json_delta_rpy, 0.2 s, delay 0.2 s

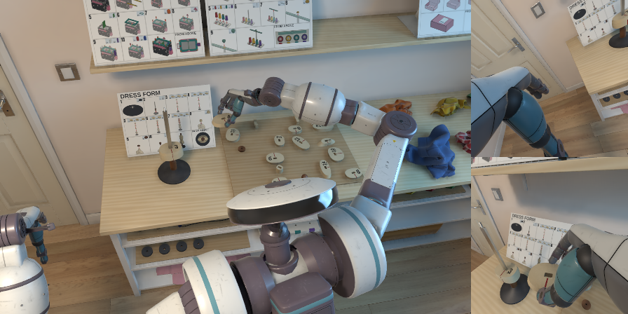R 813 -123 1116, 2 57 -82, 100 1 3, 37, tips 22 17 153, 22 93 154, 9 56 78. L 503 596 1105, 0 0 -100, -100 0 0, 119, tips 22 14 152, 30 -130 154, 6 -130 154. Base. Camera -305 301 2150, 63 -27 -73, -38 -92 1

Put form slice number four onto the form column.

{"right": {"position": {"x": 16.1, "y": 41.2, "z": 27.4}, "rotation": {"roll": 0.1, "pitch": -0.3, "yaw": -1.5}, "grip": 0.19}}
